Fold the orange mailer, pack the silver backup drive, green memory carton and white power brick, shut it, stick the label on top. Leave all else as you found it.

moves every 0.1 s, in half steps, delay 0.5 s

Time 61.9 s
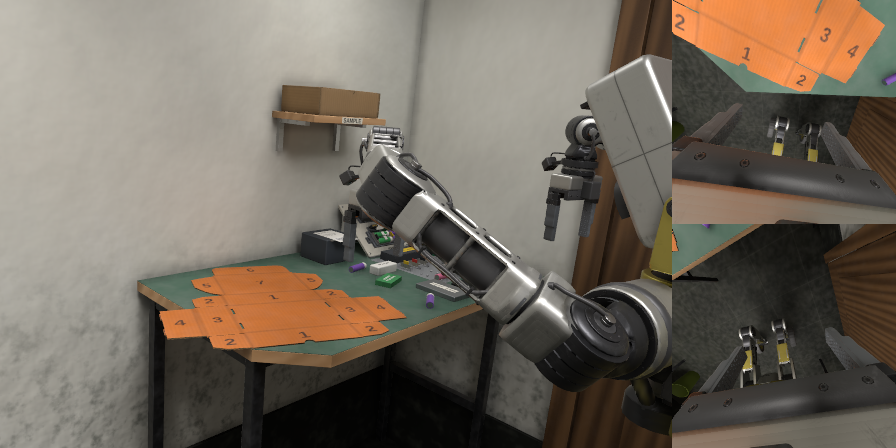C511 R626553527500600500583500555110e696511518 L525566506500600500583500555110e523523435

hold
R500496500 L500496500
R500490500e500490500 L500490500e500490500
R500478500e500478500 L500478500e500478500
R500468500e500466500 L500468500e500466500
R500460500e500460500 L500460500e500460500
R500452500e499456498 L500452500e501456502
R500448500e499456498 L500448500e503456503
R500454500e499458498 L500454500e501458502
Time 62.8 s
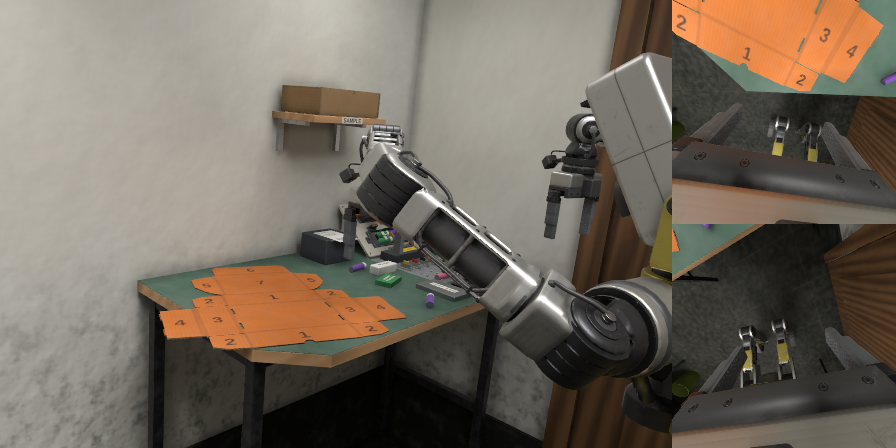C511 R626552527500600500583500556110e696510518 L525564506500600500583500555110e523522435

R500460500e500460500 L500460500e500460500
R500460500e500460500 L500460500e500460500
R500462500e501460502 L500462500e500460500
R500462500e501460502 L500462500e500460500
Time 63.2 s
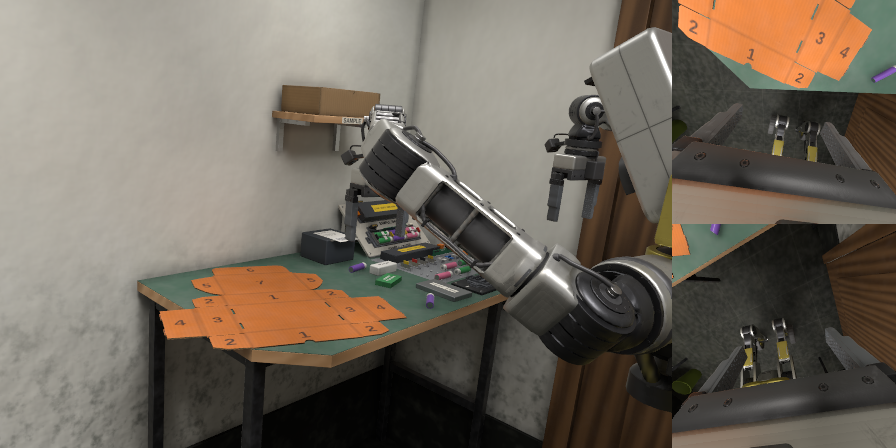C511 R626542527500600500583500555110e696502518 L525555506500600500583500556110e523514435

R500460500e500460500 L500460500e500460500
R500460500e500460500 L500460500e500460500
R500460500e500460500 L500460500e500460500
R500462500e500460500 L500462500e500460500
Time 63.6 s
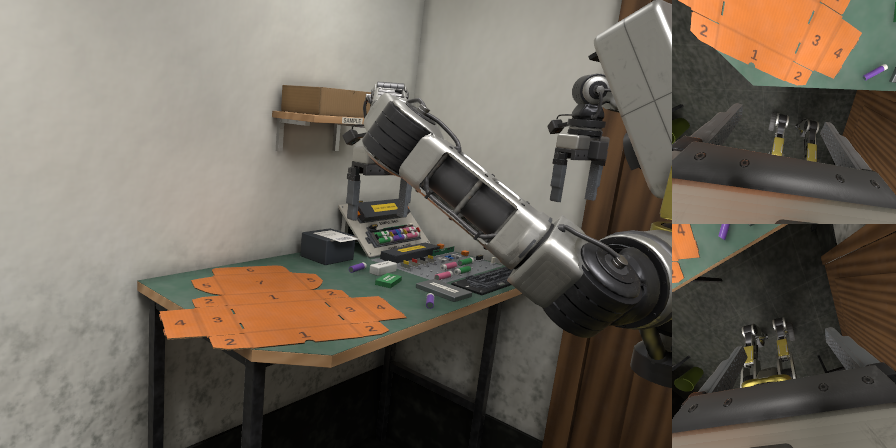C511 R626532527500600500583500555110e696493518 L525545506500600500583500556110e523504435

R500462500e500460500 L500462500e500460500
R500460500e500460500 L500460500e500460500
R500460500e500460500 L500460500e500460500
R500460500e500460500 L500460500e500460500
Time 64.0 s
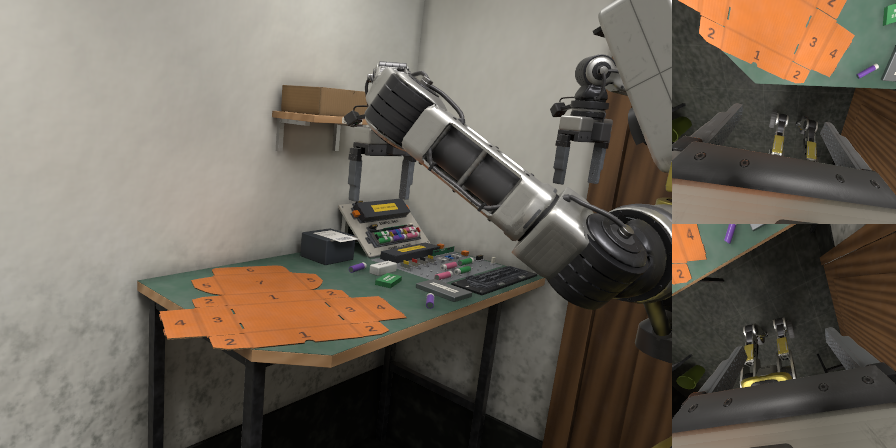C511 R626522527500600500583500555110e696482518 L525535506500600500583500556110e523493435

R500460500e500460500 L500460500e500460500
R500460500e500460500 L500460500e500460500
R500462500e501460502 L500462500e500462500
R500464500e501462502 L500464500e497462500
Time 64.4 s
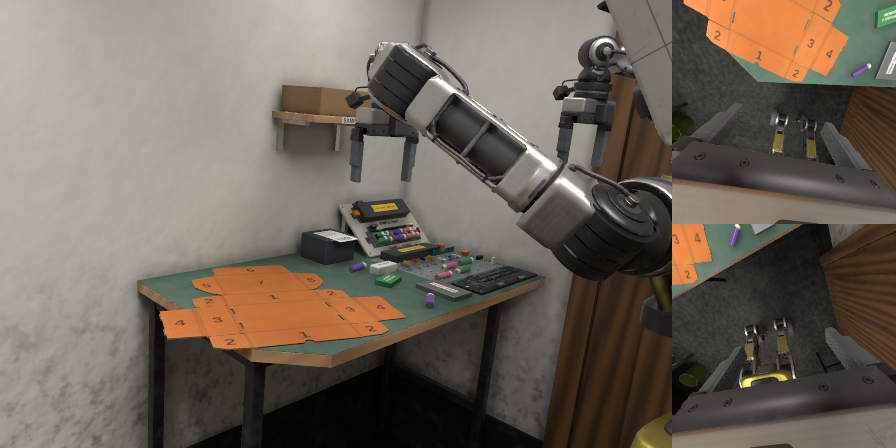C511 R626514527500600500583500555110e696473518 L525526506500600500583500556110e523484435

R500470500e503462503 L500470500e496464498
R500480500e501472502 L500480500e499472498
R500492500e500488500 L500492500
hold
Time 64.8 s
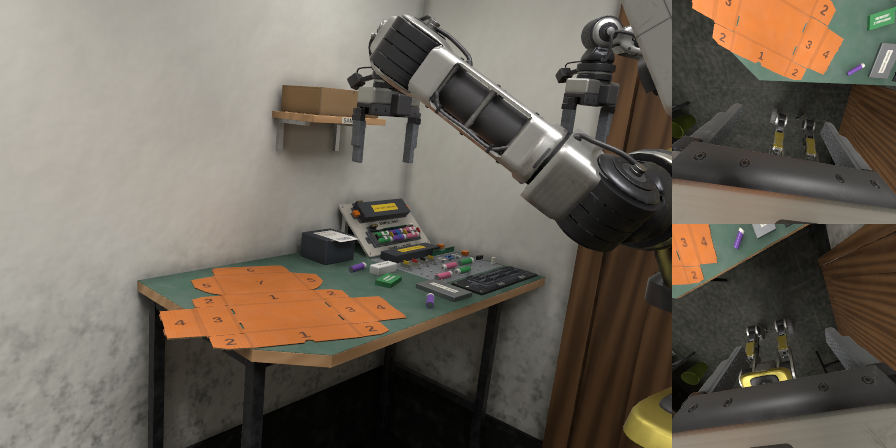C511 R626505527500600500583500555110e696464518 L525518506500600500583500555110e523476435

hold
hold
hold
B500500504
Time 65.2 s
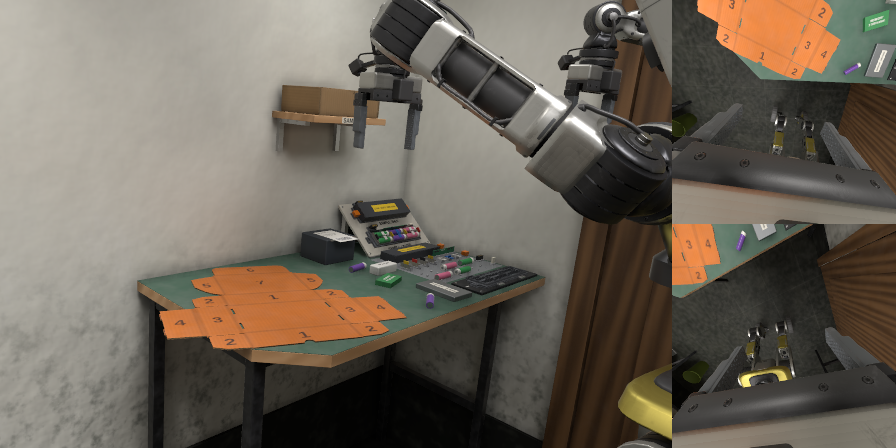C511 R626500527500600500583500555110e696458519 L525513506500600500583500555110e523470435

B500500514
B500500526
L497500497 B500500537
B500500547
R497500500 B500500556
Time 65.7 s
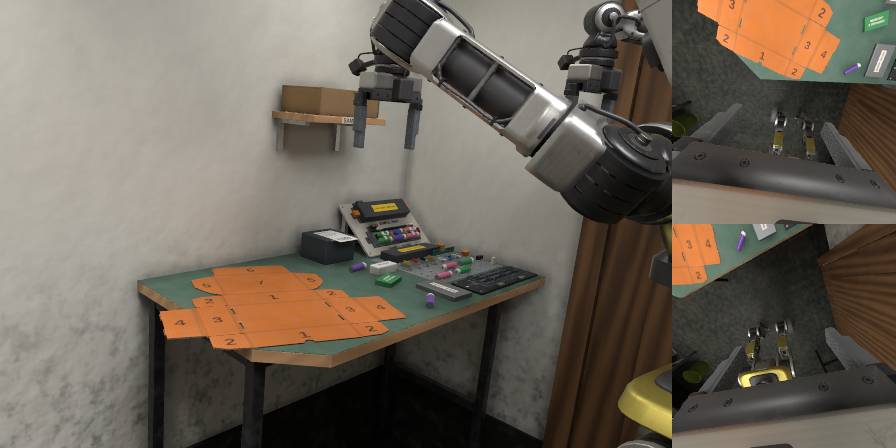C511 R625500527500600500583500556110e696458519 L524513506500600500583500556110e523470434

B500500564
L499500498 B500500570
B500500574
B500500576
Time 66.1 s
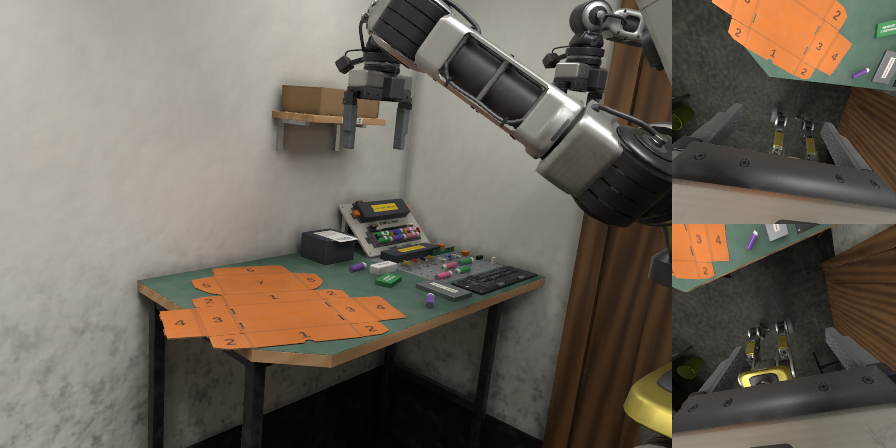C511 R617500526500600500578500563110e689458523 L518513496500600500578500563110e522470427

B500500577
B500500576
B500500572
B500500567
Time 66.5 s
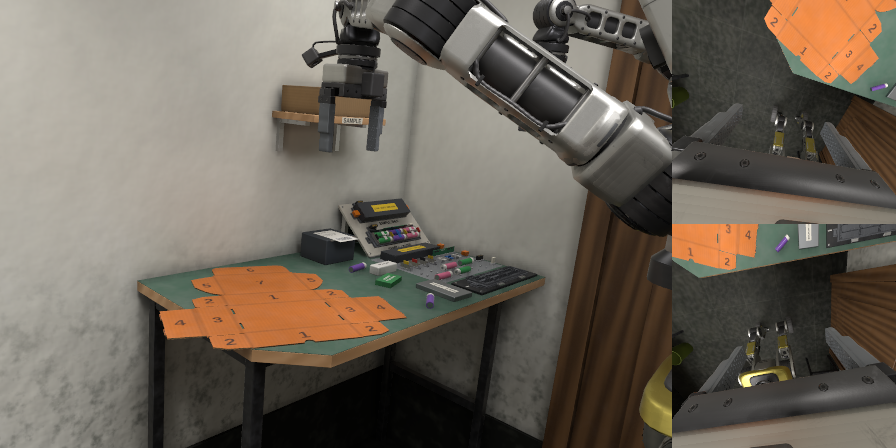C511 R594500520500600500561500579110e663458533 L505513467500600500561500579110e526470399

B500500561
B500500553
B500500544
B500500534
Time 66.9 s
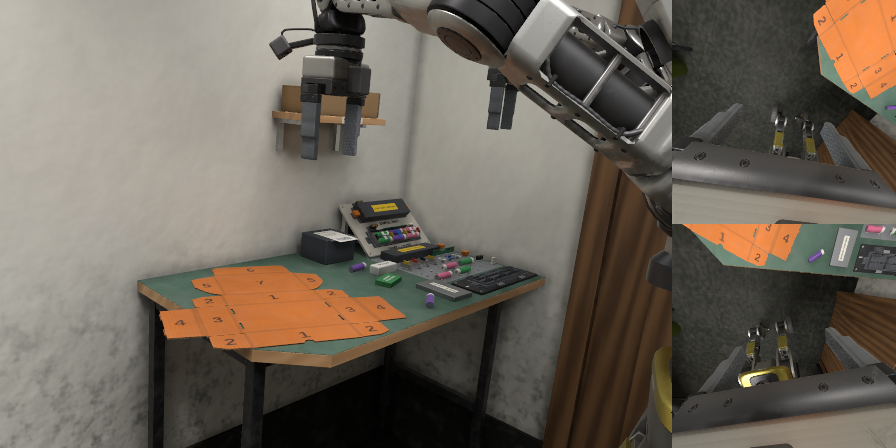C511 R573500508500600500542500591110e638458538 L499513437500600500542500591110e535470375

R501500502 L500498503 B500500522
B500500510
R503500503 L501500504 B504500505
B514500510
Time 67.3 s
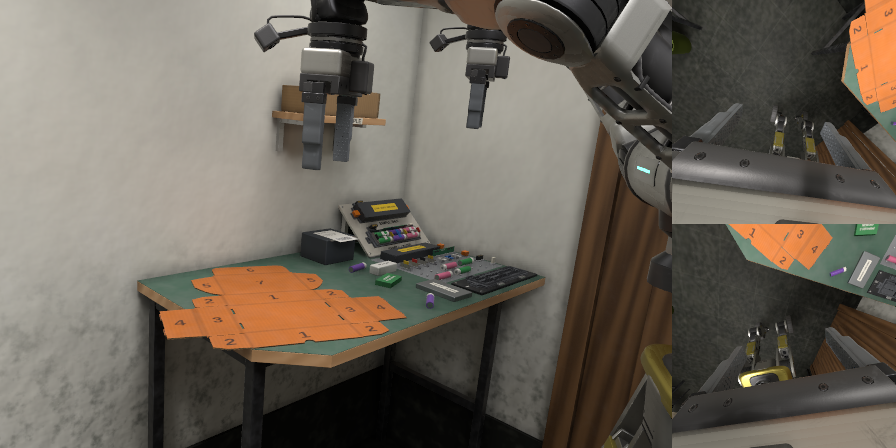C511 R562500498500600500527500596110e623458537 L499513416500600500527500596110e543470362

R497500500 B526500519
L493504498 B538501528
B547502535
B555502541
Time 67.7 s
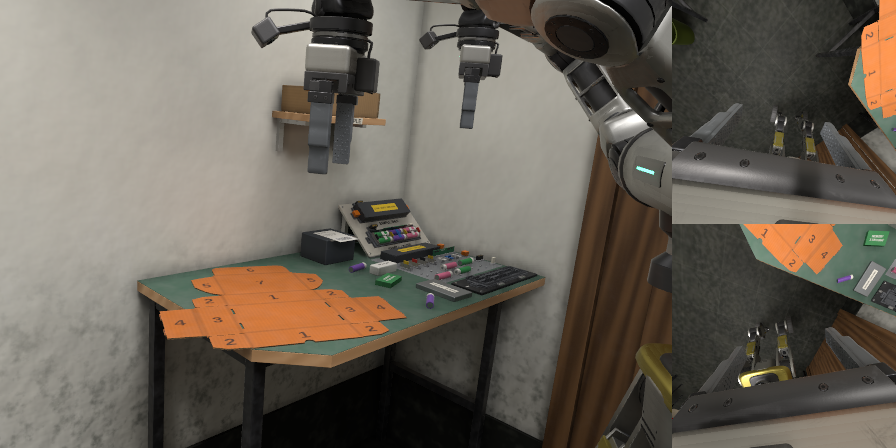C511 R558500494500600500522500598110e615458536 L500513409500600500522500598110e548470356

L499500498 B560502545
B563503547
B564503548
R500500497 L500500497 B562503546
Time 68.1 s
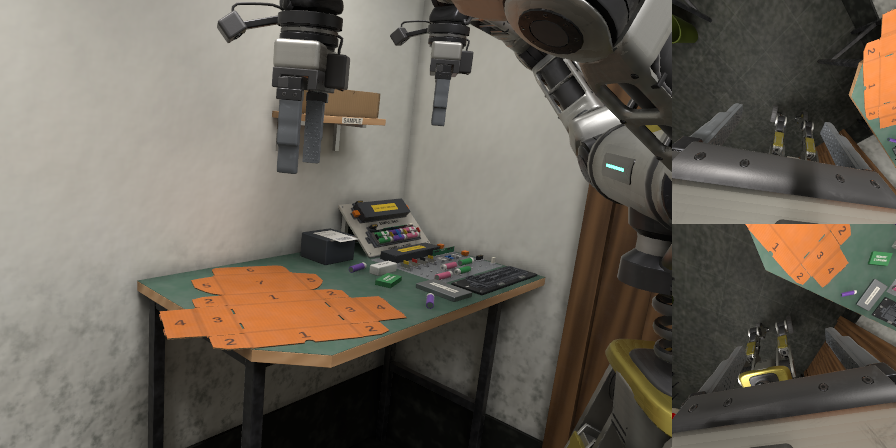C511 R541500492500600500515500599110e600458537 L489513403500600500515500599110e542470354

B557502543
B550502538
R503498500 B541501531
B531501523
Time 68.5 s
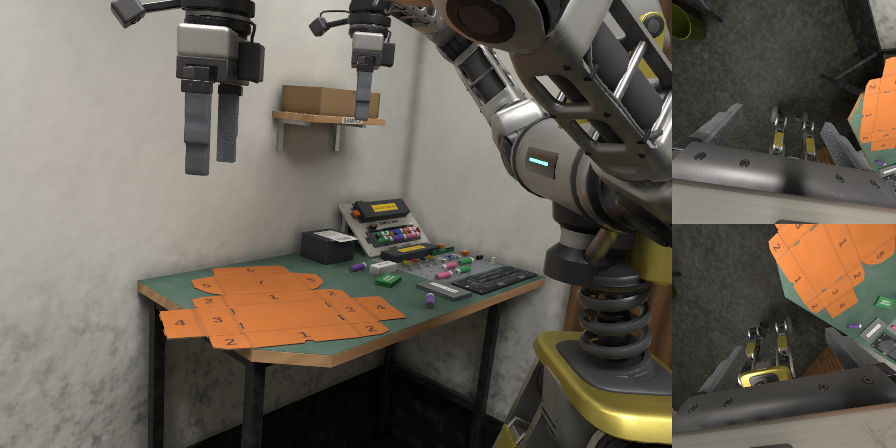C511 R502500481500600500500500600110e548458534 L464513385500600500500500600110e523470344

L503498503 B520501515
hold
R504498502 B501500496
B501499487
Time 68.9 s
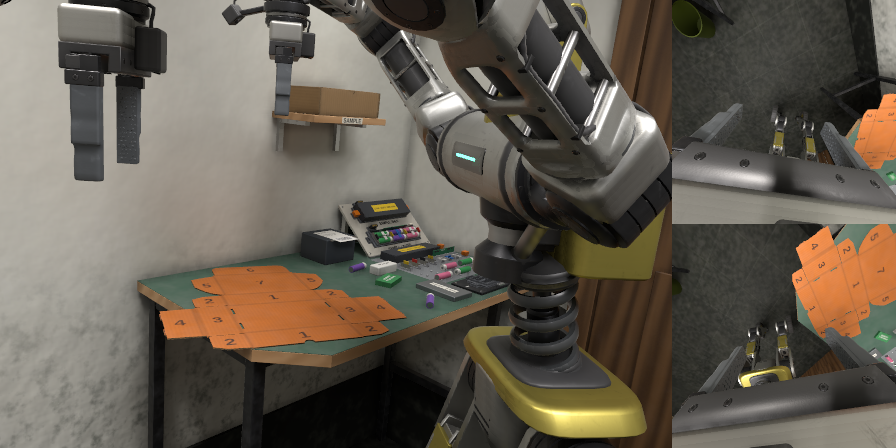C511 R474500468500600500488500599110e514458527 L448513368500600500488500599110e511470335

B503499478
R496502501 L496502501 B505500470
B507500461
R501500502 L501500502 B508500454
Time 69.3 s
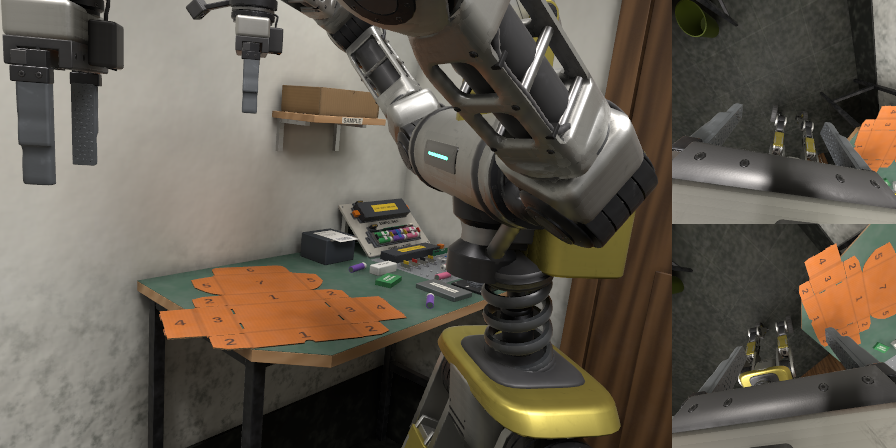C511 R468500465500600500486500599110e507458525 L444513365500600500486500599110e508470333

L498500504 B509500447
B510499440
R501500502 B510499434
B511499430
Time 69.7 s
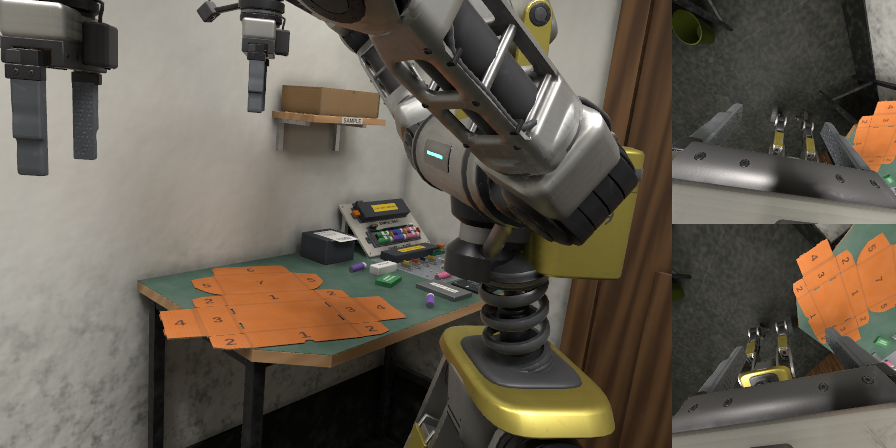C511 R470500472500600500493500600110e511458528 L439513374500600500493500600110e501470336

B512499426
B512499422
B512499420
B513499419
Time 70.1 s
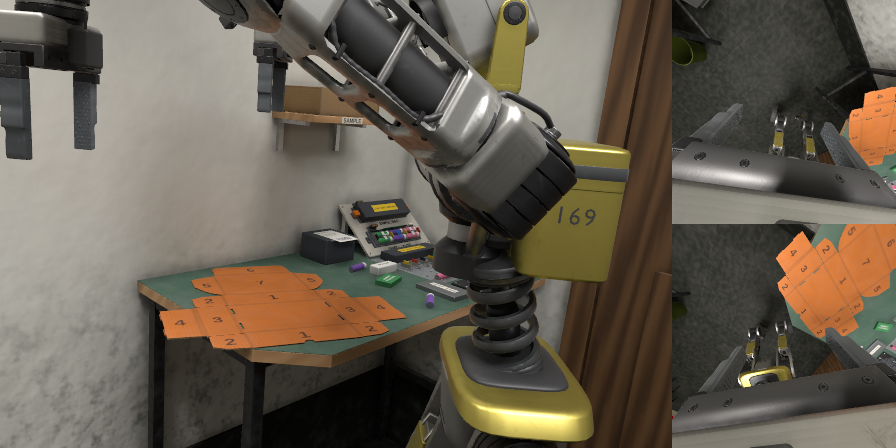C511 R475500490500600500513500599110e528459537 L425513399500600500513500599110e478470351

B513499419
B512500420
B512500422
B512499425
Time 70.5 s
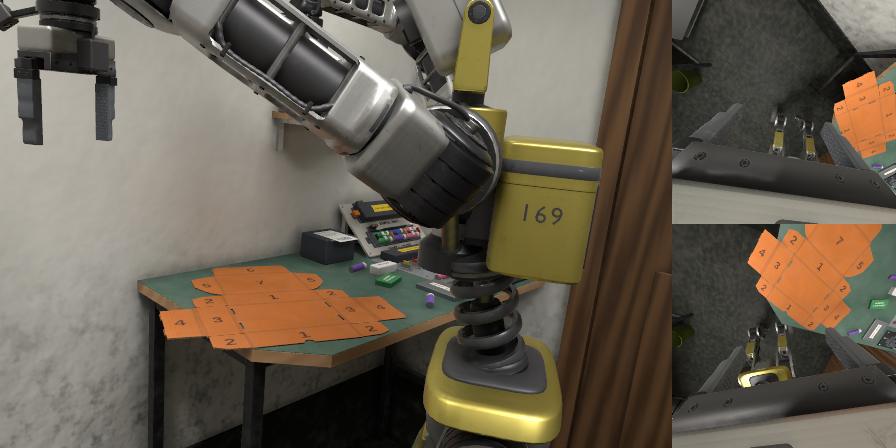C511 R485500506500600500533500595110e544459541 L418513428500600500532500595110e462470367

B512499429
B511499433
B509499439
B508499445
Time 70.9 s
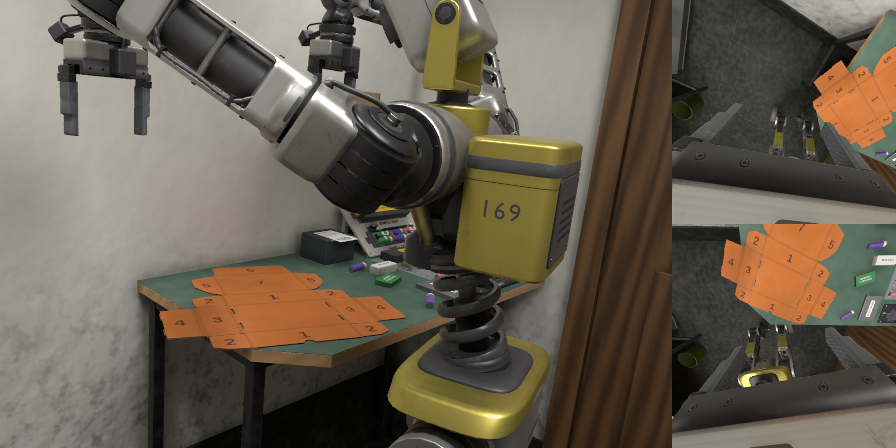C511 R501500522500600500555500584110e566459542 L416513463500600500555500584110e444470394

B507500452
B507500459
R497500500 B505500468
L499500498 B504500476
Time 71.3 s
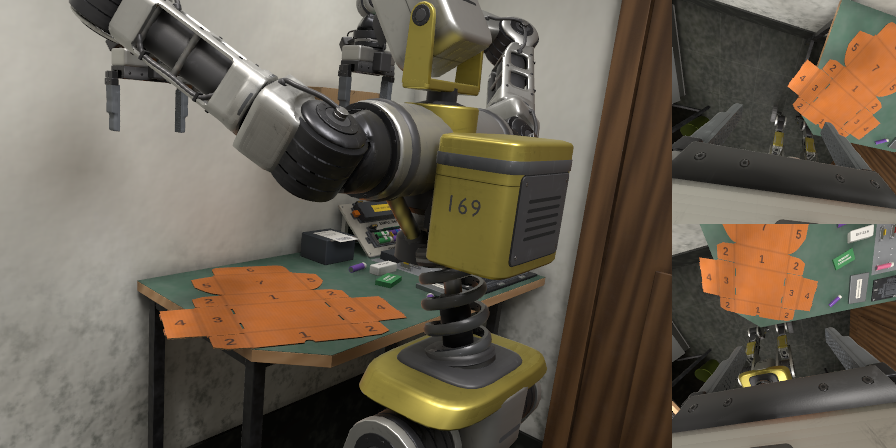C511 R517500534500600500571500570110e586459538 L422513494500600500571500570110e434470421

R499500498 B502500485
L497500497
hold
hold
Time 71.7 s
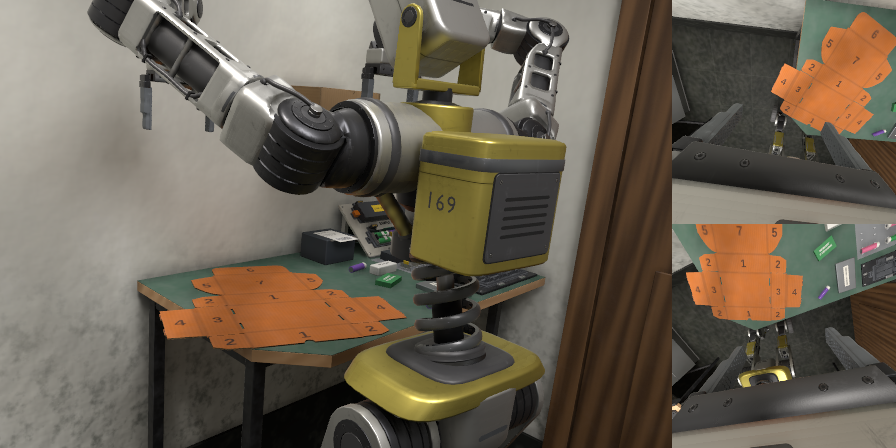C511 R530500539500600500581500559110e601459532 L430513514500600500581500559110e431470443

hold
R500500500
hold
hold
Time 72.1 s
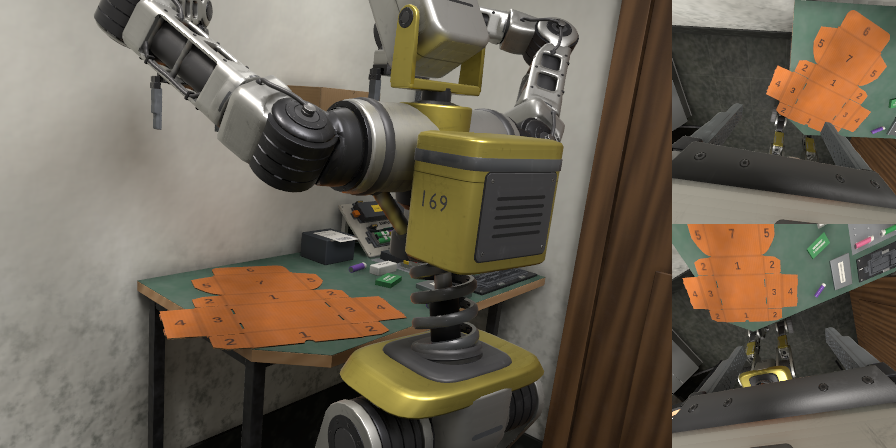C511 R532500539500600500583500556110e603458531 L431513517500600500583500556110e430470446

hold
L498502501
L497504503501504504500
L497508505499506508500
L495512507499508511500
L494516511501510513500
L491518514500514516500
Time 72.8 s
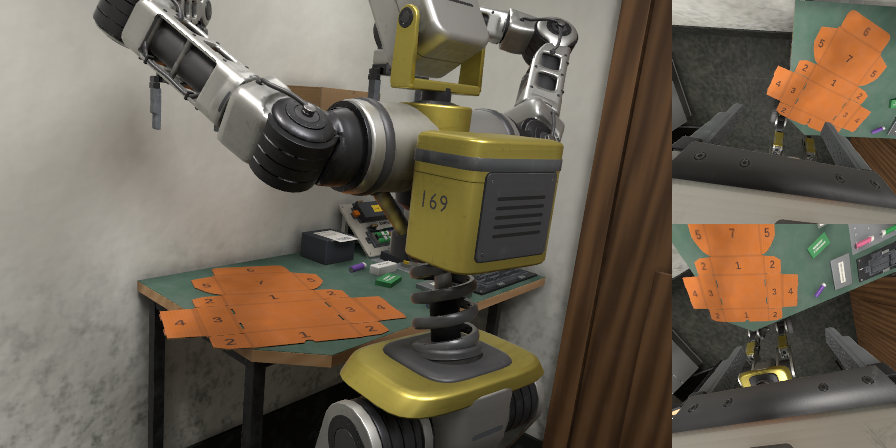C511 R532500539500600500583500556110e602458531 L431513517500600500583500556110e430470446

L489520515500516518500
L489522518501520523500e499510511
L490522522501524526500e501510513
L490522528500526527500e503510516
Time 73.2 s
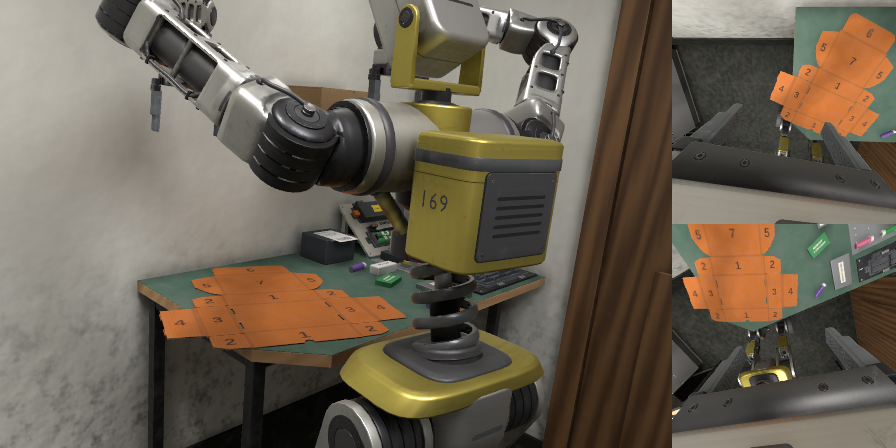C511 R532500539500600500583500556110e602458531 L430515518493600500585506552110e431470446

L490522530501530528500
L493522535501534531500
L499518538501538534500e506508516
L504516544502542536500e503514519
